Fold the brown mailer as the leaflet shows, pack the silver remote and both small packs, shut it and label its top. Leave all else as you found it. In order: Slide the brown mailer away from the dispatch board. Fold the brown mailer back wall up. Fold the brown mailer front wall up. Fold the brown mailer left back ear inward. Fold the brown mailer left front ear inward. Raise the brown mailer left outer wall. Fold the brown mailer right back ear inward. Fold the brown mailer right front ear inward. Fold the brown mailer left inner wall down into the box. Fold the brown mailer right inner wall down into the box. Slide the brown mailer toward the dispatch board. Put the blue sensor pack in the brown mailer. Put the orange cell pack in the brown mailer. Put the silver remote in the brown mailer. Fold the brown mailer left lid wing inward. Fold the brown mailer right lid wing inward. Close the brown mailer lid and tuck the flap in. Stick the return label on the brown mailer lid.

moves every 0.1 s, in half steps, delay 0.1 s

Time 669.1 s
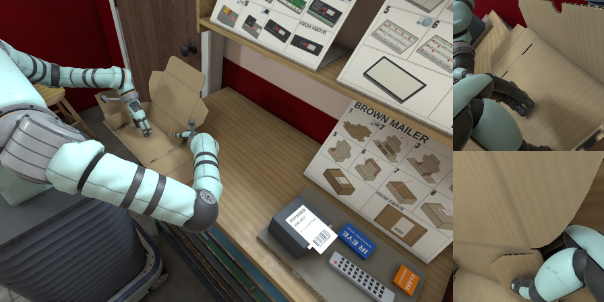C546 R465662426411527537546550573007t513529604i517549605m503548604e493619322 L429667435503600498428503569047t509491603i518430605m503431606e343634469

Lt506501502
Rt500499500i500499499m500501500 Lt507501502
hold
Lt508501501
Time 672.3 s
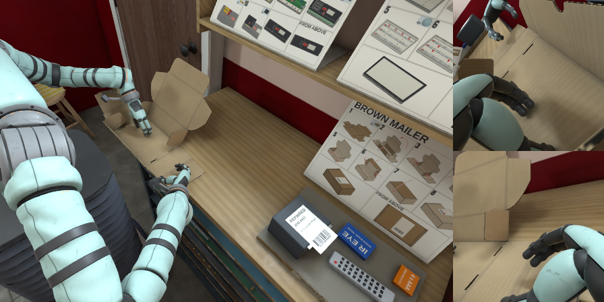C546 R463661377438548562570500571050t513508604i518571606m503570605e464615269 L430666435503600498428503570048t512491605i518430605m503431606e343634469

R402496446500510500500
R408496471501508501500 Lt514501500
R428496514e554482519
R457500547501500501500
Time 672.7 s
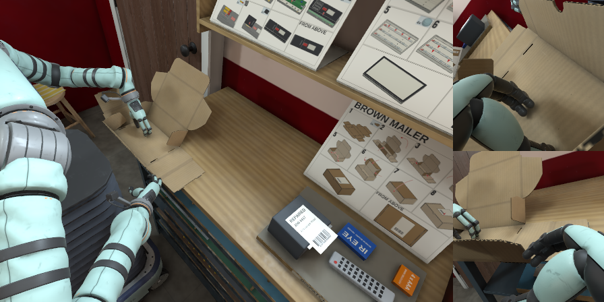C546 R442660369442548567575499566050t513508604i518571606m503570605e454608260 L429666435503600499428503570048t514491605i518430605m503431606e343634469

R498506548501500496500 Lt512501499
R526506542506500491500
R530504538510500490500 Lt508500500
R527502538511500489500 Lt506500500
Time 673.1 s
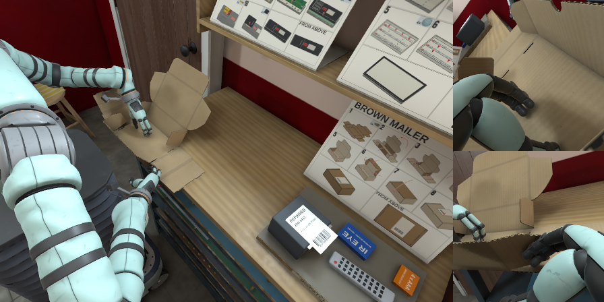C546 R445662378445547569575492565050t513508604i518570606m503570605e463614267 L429667435502600498428503570049t517492604i518430605m503431606e343634469

R516498544511500486500m501501500
R502494549513500484500 Lt505499501
R488494550515500484500
R481496545515500484500i500503499 Lt505499501
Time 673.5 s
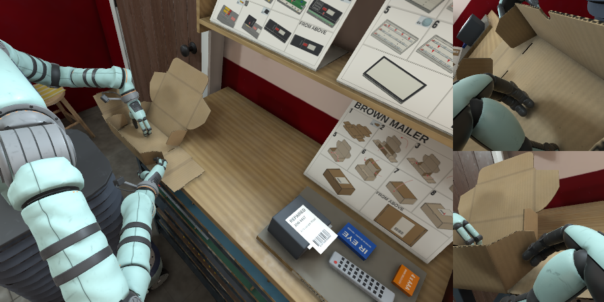C546 R446662388450546574573477564050t513508604i517569606m504571605e462625273 L429667435503600498428503569049t516493604i518430605m503431605e343634469

R485498527508500489500 Lt504498501m500499500
R493496510m499500500 Lt503498501
R497498503500500500500i501502500 Lt503498501
Lt502498501
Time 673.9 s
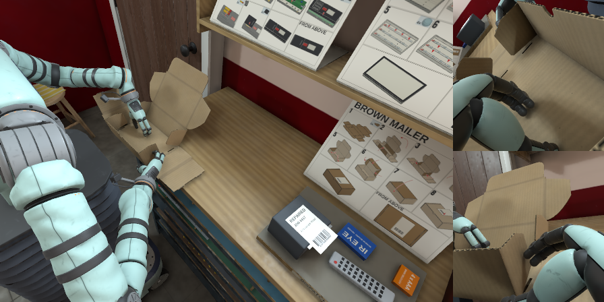C546 R445661392453545576572471563051t513508604i517571605m503571605e460629276 L429667435503600498428503569049t516492605i518430605m503430605e343634469

hold
Ri500500501 Lt502498501
Lt501498501
R500498503i500499500 Lt499497500i500503501m500502500
R500500503 Lt499491499i500506500m500503499
R500500503i500499500 Lt499484498i500510499m500506499
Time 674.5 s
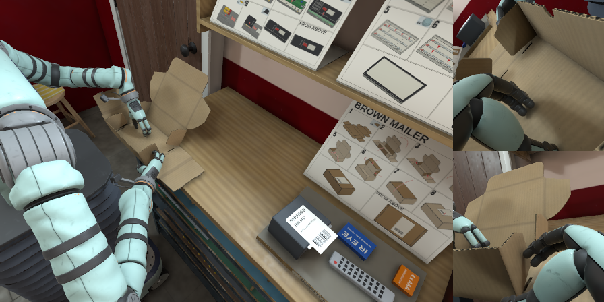C546 R445661392452545576572471563051t513507604i518572606m503571605e460629276 L429666435502600498428503569048t515492605i518431605m503430605e343634469

Ri500499500 Lt498499500i500498500m500499500
hold
Lt498501500
Lt498501500
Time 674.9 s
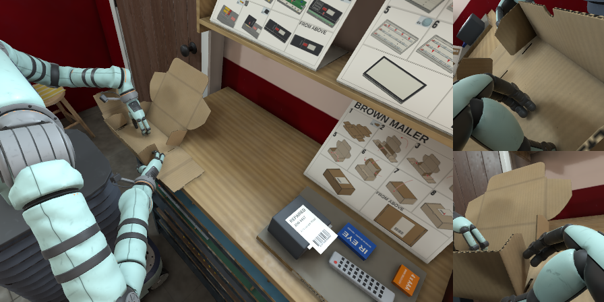C546 R445662392453545576572471563051t513507604i518571605m503571605e460629276 L429667435502600498428503569046t514491604i518432605m503431605e343634469

hold
hold
R492498509t500504500i500495500m500496500
R485500513501500499500t500510500i500490500m500491500 Lt497499501
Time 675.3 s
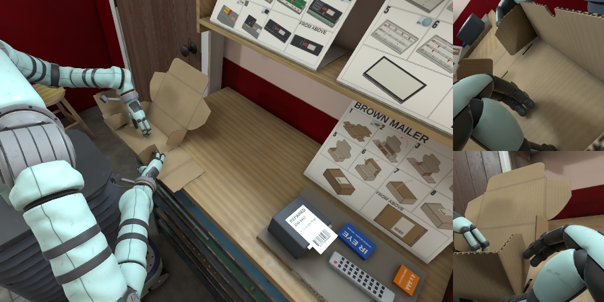C546 R445662392452545576572471563051t513507604i518570605m503571605e460629276 L429667434502600498428503569049t514492604i518431605m503431605e343634469

R482500516t500512500i500488500m500488500 Lt497498501
R482500516501500499500t500512500i500488500m500488500
R480500514t500510500i500489500m500489500
R482500513501500499500t501504499i500497499m500500499
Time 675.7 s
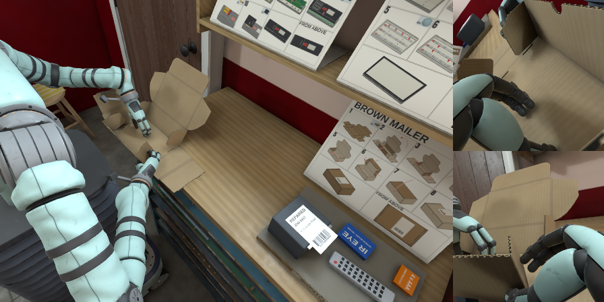C546 R441662395453544576572469562028t512518605i518559606m503558605e460633279 L429667434502600498428503569048t513492604i518431605m503431605e343634469

R482498516t501504499i500498499
R483500517500500497500t501510497i500493498m500498499 Lt497497500
R485500516501498496500t501511498m501495500
R485498513t501510498i499492499m501494500
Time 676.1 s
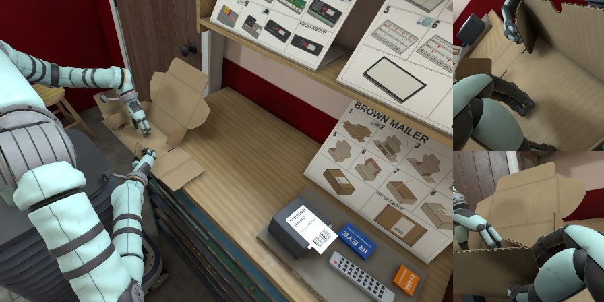C546 R437662397454544577572468562019t513524603i518554604m503557604e459636281 L429667434502600498428503569048t513492604i518431605m503431605e343634469

R490498510t501509498
Rt501508498i500495499m500497499 L500516503497500497500
Rt502509498i500495499m500497499
Rt502509497i500495498m500496499 Lt497496501i500499500
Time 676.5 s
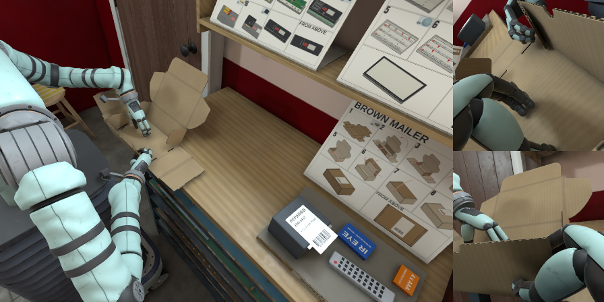C546 R435662398454544577571467562008t512530602i517548604m504551604e459636282 L429667434503600498427503569048t513492604i518431605m503431605e343634469

Rt502510497i500494498
Rt502511496i500493497m500497499
Rt502512496i500492497m500497499
Rt502513496i499491497
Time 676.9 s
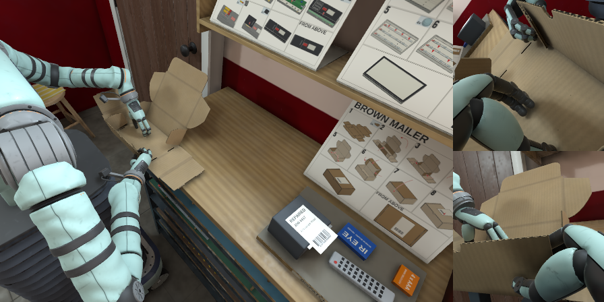C546 R435662398454544577571467562004t513531602i518548604m504547603e459636282 L429666434503600498427503569048t513492605i518431605m503431605e343634469

Rt501512496i499492497m500498500 Lt496496500
Rt501508497i499494498m500499500 Lm500499500
Rt501504499i500496499m500500501 Lt496496499
Rt500501500i500498500m500501501
Rt500501500i500499500 Lt497495499
R503498503t500501500m500500499
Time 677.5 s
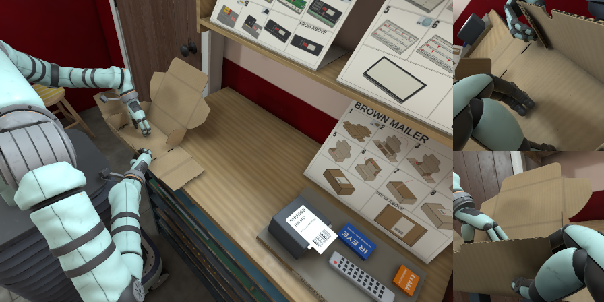C546 R435662398454544577571467562006t512529603i517548604m504548604e459636282 L429667434503600498427503569049t513492604i518430605m503430605e343634469

Rt500501499i500500499m500500499
R504498501t501500499i500501499m500501499 L500516503t496495500
R504500499t501499499i500503500m500502500
R504500499t501499499i500503500m500503500
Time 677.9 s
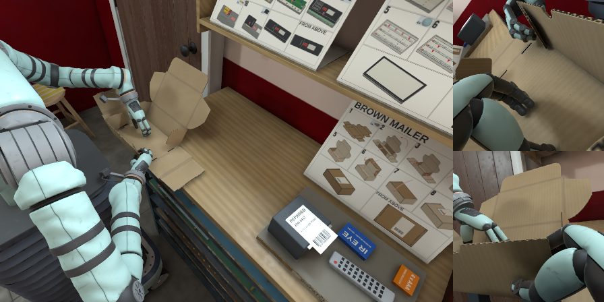C546 R436662398454544577571467562010t513527603i517550604m504549603e459636282 L429667435503600498427503569049t513491604i518430605m503430605e343634469

R507498496t500495500i500506501m500507501
R518498484t500487501i500514500m500514501e486490478 Li500501500m500501500
R531498471t500479501i500522500m500518502e477482464
R539496463t500477501i500525499m500520501e473476459 Lt496495501
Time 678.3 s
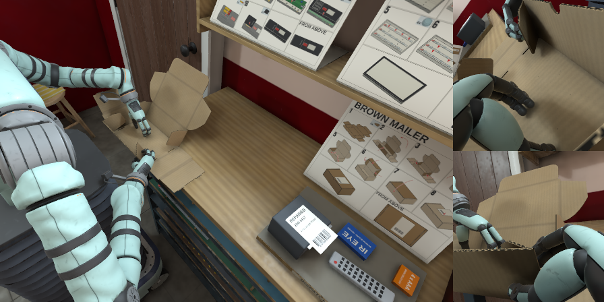C546 R438662395454544577571467562027t513520603i517560605m504558604e457635279 L429667435502600498427503569048t513491604i518430605m503430605e343634469

R546490464500500503500t500480501i500520500m500520501e485470463
R559470485497498520500t500483500i500516500m500520500e539454485
R572448509495494537500t500487499i500510500m500517500e584442509
R581436526492490545500e588442524 Lt496496500
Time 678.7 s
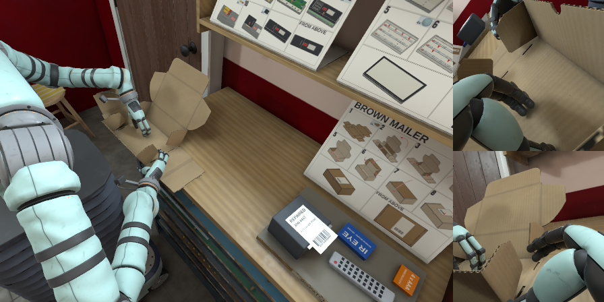C546 R450657390448541575573475564077t513495605i517586605m504582606e458627273 L428666434503600498427503569047t512491605i518430605m503430605e343634469

R577434539492490548500e568460530
R549452550499494535500e543496539
R518474559507496521500
R499490564510498513500
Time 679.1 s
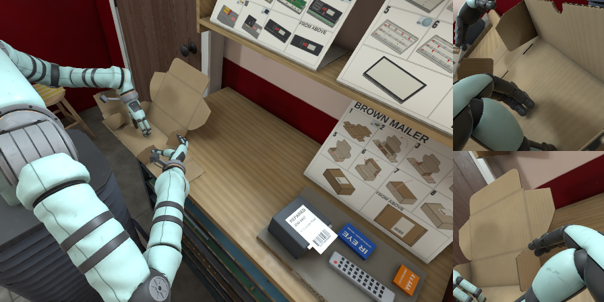C546 R462645400432523570572499570081t513490603i517588604m504590605e474622282 L429667435502600498427503568048t513491605i518430605m503430605e343634469

R494498564511500508500
R492502562511502506500
R491502558511502506500
R495500537
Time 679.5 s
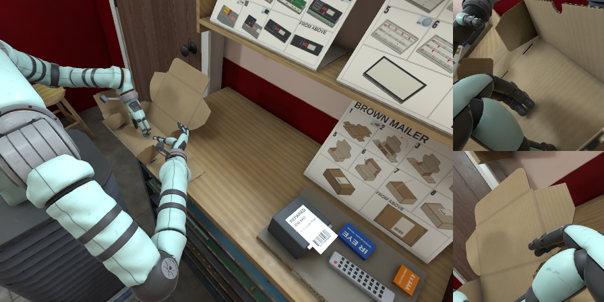C546 R461645412431514571572497570081t513490603i517588604m504590605e475630291 L429667435502600498427503568048t513491605i518430605m503430605e343634469

hold
hold
Lt495496499
hold
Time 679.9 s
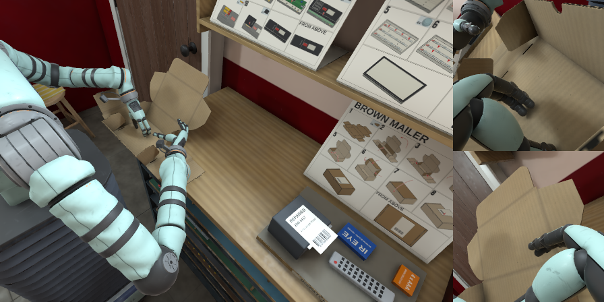C546 R460645415431512572572496569081t513490603i517588604m504590605e474633295 L429667435502600498427503568048t513491605i518430605m503430605e343634469

R500498503
R496502499496500504500
R489510492492498509500
R484512485492498509500
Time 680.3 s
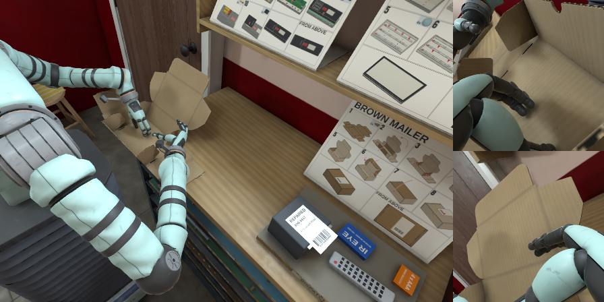C546 R459646414431512571572501570081t513490603i517588604m504590605e477631295 L429667435502600498427503568048t513491604i518430605m503430605e343634469

R480508480496498504500 Lt494496501
R480504480
R480502480499500501500m499499500 Lt494495501
R477502480496500504500
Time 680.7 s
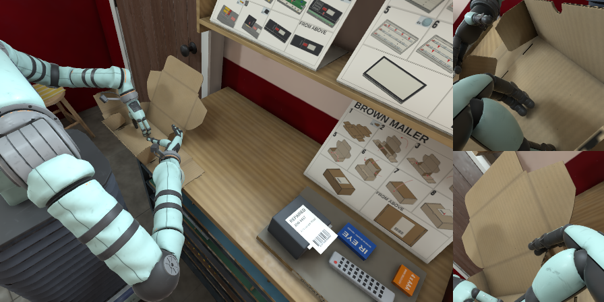C546 R455647410430512571571503570081t513490603i517588604m505590605e475630292 L429667435502600498427503568048t513491604i518430605m503430605e343634469

R477504480493500507500
R480506486496498504500m498499500
R484510490504498499500
R487512496513498490500m497499500
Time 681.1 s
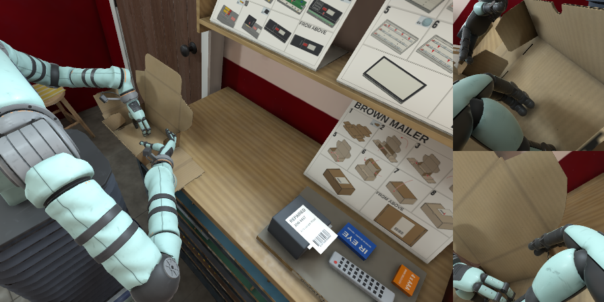C546 R450648406430512570571506570081t513489603i517588604m505590605e476627289 L429666434502600498427503568048t513491605i518430605m503430605e343634469

R494518497515500481500
R503518497514502483500e367576502
Re428538505
Rt494500500m498501500
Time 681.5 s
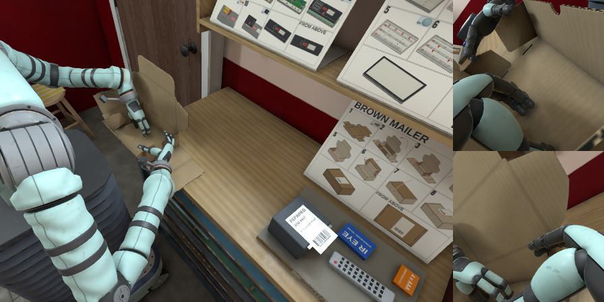C546 R449651404431512571571491570081t520490604i517588604m504589605e448645286 L428666434502600498427503568047t511490605i518430605m503430605e343634469

R503506503t491499499 Lt496497499
Rt489499499m497501500
Rt489498499 Lt496497499
Rt488498498
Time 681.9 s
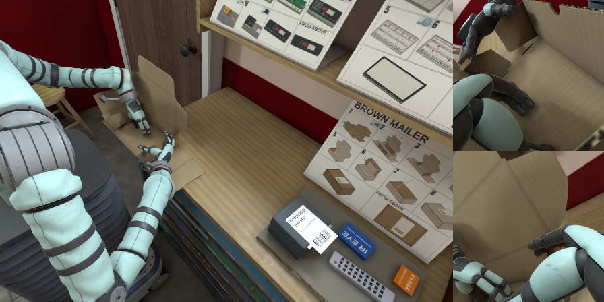C546 R449651404431512571571491570081t519491604i517588604m504589605e448645286 L428667434502600498427503568048t512491604i518430605m503430605e343634469

Rt487498498
Rt492503501i500496501m499496500 Lt497497500
R504506504t494509501i500490501m499490500 Lt497497501
R506506506501500499500t495513501i500488501m500488500
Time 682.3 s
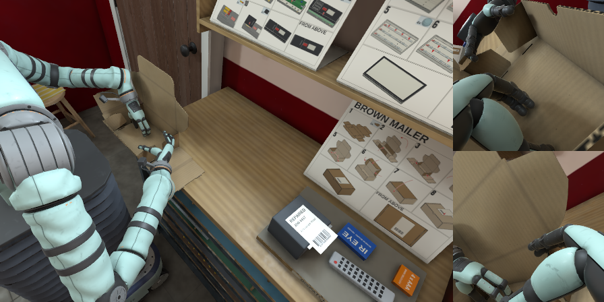C546 R449651404431512571571491570079t518493604i517584606m504586605e448645286 L428667434503600498427503568048t512491604i518430605m503430605e343634469

R504506507m499488500
R504504507503500500500t495508500i500498499m499495500
Ri500498500m499496500
R503504506501500499500t495491498i501500500m499499500 Lt497496500
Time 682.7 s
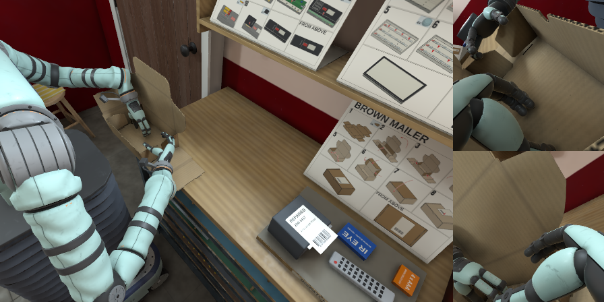C546 R450651405431512571571490570056t518507606i517576606m504576605e447646287 L429667434502600498427503569048t513491604i518430605m503430605e343634469

R503504506t495499500i500492500m499495500
R504504504503500497500t495508499i500488499m499493499
R504506504t495513499i500488499 Lt497497501
R503506506503502497500t495511499
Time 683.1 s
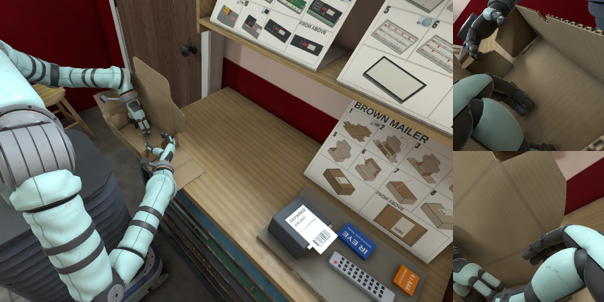C546 R451651405431512571570487570046t519510606i518567605m504570605e446647288 L429667435502600498427503569048t513491604i518430605m503430605e343634469

R503504506504502496500t495506498i500499500m499499500
R503504506t495499499i500504500m499502500 Lt498497500
Rt496494500i500506501m499503501
Rt496491501i500506501
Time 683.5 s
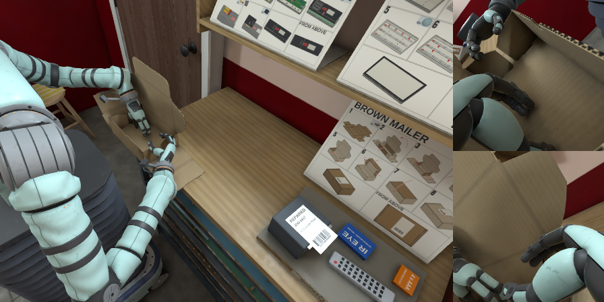C546 R451652406432512572571484569035t517519604i518565605m504569604e443649289 L429666435502600498427503569048t513491605i518430605m503430605e343634469

Rt496490500i500505500
Rm499502500
Rt495492500i500502500m499502500
Ri500502500
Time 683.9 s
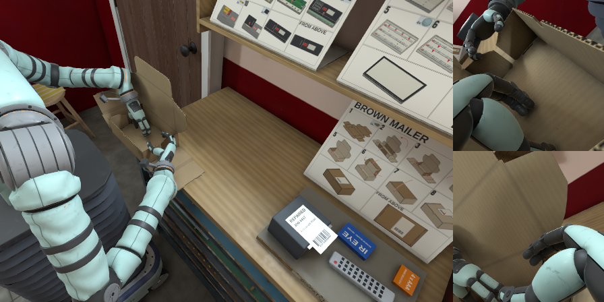C546 R451652406432512572571485569045t519514604i518571605m505571605e443648289 L429667435502600498427503569048t513491604i518430605m503430605e343634469

Rt494493500
hold
L499510499t498498500
Rt494494500 L494494497
L493468496
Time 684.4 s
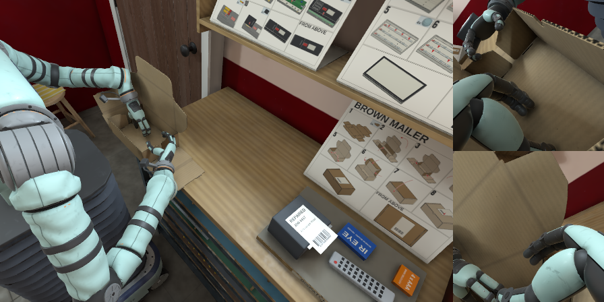C546 R451652406432512572571485569048t519512605i518572605m505572605e444648289 L428667434502600498427503569047t512491604i518430605m503430605e343634469

Rm498502500 L496432496t501500500
Ri500501500 L493408501t501501500
L487398510t501502500e505444538
L476396522499500499500e489440537
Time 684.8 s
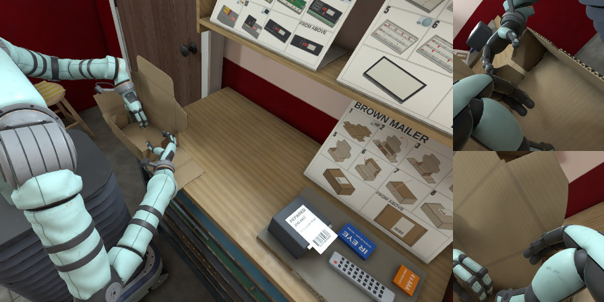C546 R451652407432512572571485569050t519510605i518572605m505572605e444648289 L427654434504600497428505569046t512489604i518430605m503430605e343628475

L461400537496498499500e464434537
L444416554493496496500e431442525
L430440572489492489500e391462503
L419464580484488485500e368482478
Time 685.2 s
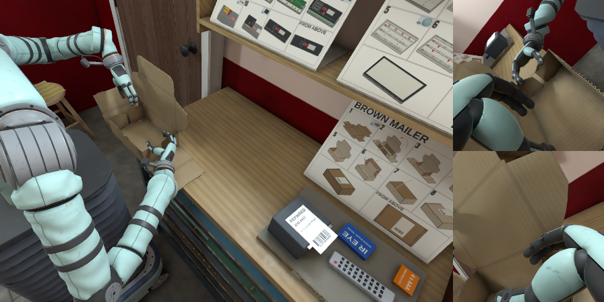C546 R451652406432512572571485569050t519510605i518573605m505572605e443648289 L417632444508599494426510567048t512491604i518430605m503430605e328613481

L413484583483488480500e367496456
L413502580480486478500e375514436
L415524573476484471500e391548411
L417544562474482464500
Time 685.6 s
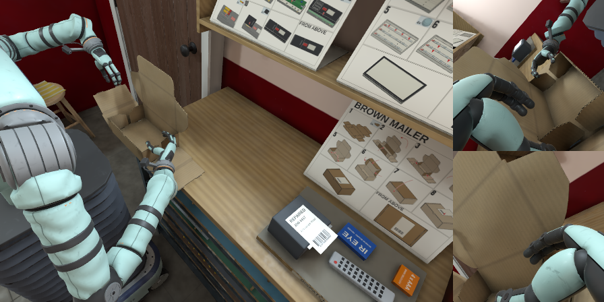C546 R451652407432512572571485569051t519510605i518573605m505573605e443648289 L399629462526595481424533556048t512491604i518430605m503430605e301617467

L427562543475480462500
L444572521477482464500
L466578495481484468500
L484582476486486472500
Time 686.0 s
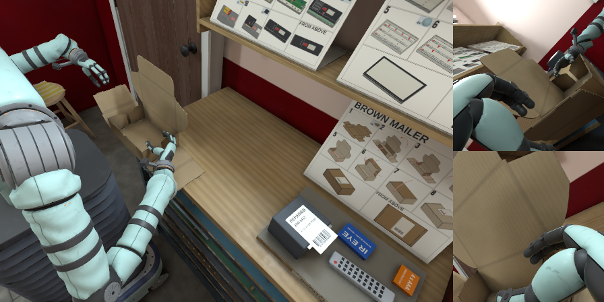C546 R451652407432512572571485569051t519510605i518573605m505573605e443648289 L386641469553580471430560539048t512491604i518430605m503430605e293630448

L493582468487488473500
L497568469490492479500
L498534482494496492500
L500508494
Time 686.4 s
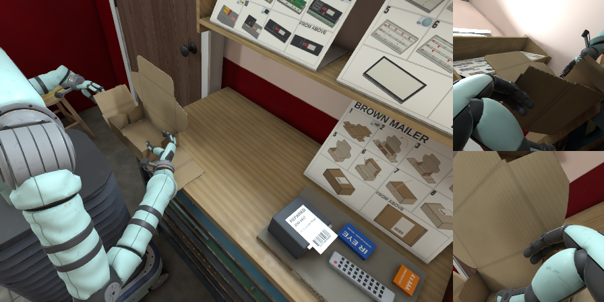C546 R451652406432512572571485569051t519510605i518573605m505573605e443648289 L384658463571563469442577525048t512491604i518430605m503430605e297644428

hold
L501498501500500500500
hold
hold
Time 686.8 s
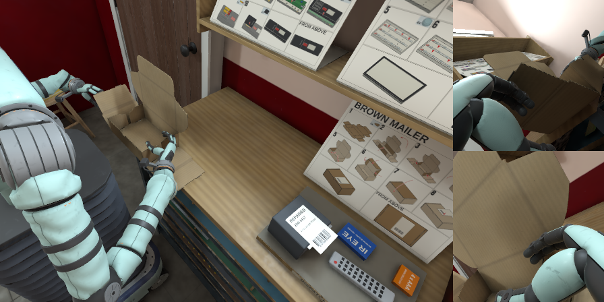C546 R451652406432512572571485569051t519510605i518573605m505573605e443648289 L384659463571563469442577525048t512491604i518430605m503430605e297644428

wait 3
L503498500
hold
hold
L522472480500498500500
L543446461501498501500
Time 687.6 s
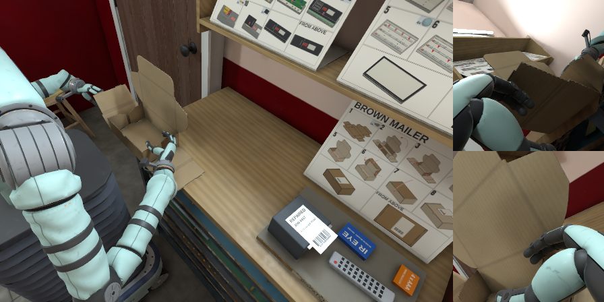C546 R451652406432512572571485569051t519510605i518573605m505573605e443648289 L384659463571563469442577525048t512491604i518430605m503430605e297644428

L549446461507508510500
L546456470510518518500
L545462477512520522500
L545466477513522524500
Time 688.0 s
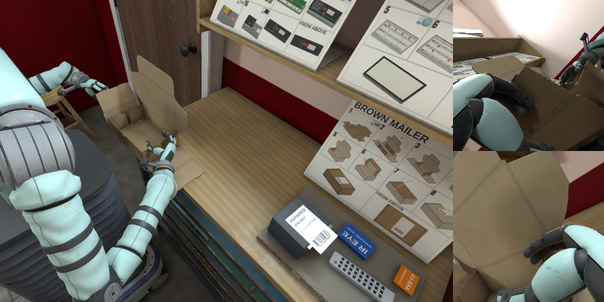C546 R451652406432512572571485569051t519510605i518573605m505573605e443648289 L395648455562572468437570534047t512491604i518431605m503431605e298641438

L546472473514522522500
L549478470514522522500m500499500
L548486471517522522500
L544492475517520522500
